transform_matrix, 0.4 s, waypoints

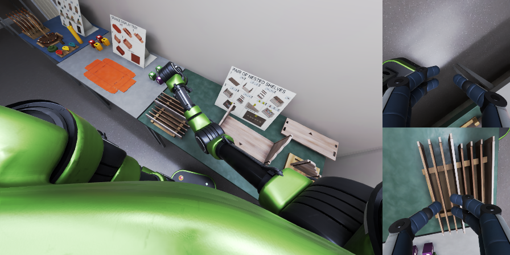R 580 186 213, -5 2 -100, -89 45 5, 14, tips 0 -16 145, 12 14 146, -12 15 146. L 200 533 161, 2 18 -98, 89 45 10, 22, tips 0 20 145, 12 -19 147, -12 -19 147. Base. Camera 92 17 861, 41 9 -91, 21 -98 0
right matrix: -0.452 -0.891 -0.046 0.580 -0.892 0.451 0.021 0.186 0.002 0.050 -0.999 0.213; gripper: 0.014; thumb: 0.000 -0.016 0.145; index: 0.012 0.014 0.146; middle: -0.012 0.015 0.146
left matrix: -0.465 0.885 0.015 0.200 0.872 0.455 0.183 0.533 0.155 0.098 -0.983 0.161; gripper: 0.022; thumb: 0.000 0.020 0.145; index: 0.012 -0.019 0.147; middle: -0.012 -0.019 0.147
base: 0.000 0.000 0.000

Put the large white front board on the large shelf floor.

right matrix: -0.452 -0.891 -0.046 0.580 -0.892 0.451 0.023 0.186 0.000 0.051 -0.999 0.213; index: 0.012 0.015 0.146; middle: -0.012 0.015 0.147
left matrix: -0.465 0.885 0.014 0.200 0.871 0.455 0.184 0.532 0.157 0.098 -0.983 0.161; index: 0.012 -0.018 0.146; middle: -0.012 -0.019 0.146
base: -0.006 0.006 0.107
